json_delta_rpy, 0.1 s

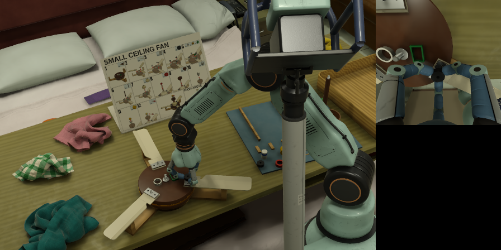R 352 316 78, 0 -1 -100, -53 -85 1, 21, tips 0 -19 131, 15 8 132, -16 10 132. Base. Camera -707 728 1290, 70 -28 -65, -42 -91 -6

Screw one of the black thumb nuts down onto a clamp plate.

{"arm": {"position": {"x": 0.4, "y": 0.0, "z": 0.1}, "rotation": {"roll": -0.1, "pitch": 0.0, "yaw": 1.6}, "grip": 0.17, "thumb": {"thumb_x": 0.0, "thumb_y": -2.6, "thumb_z": 0.1}, "index": {"index_x": 2.3, "index_y": 1.1, "index_z": 0.2}, "middle": {"middle_x": -2.2, "middle_y": 1.1, "middle_z": 0.2}}}
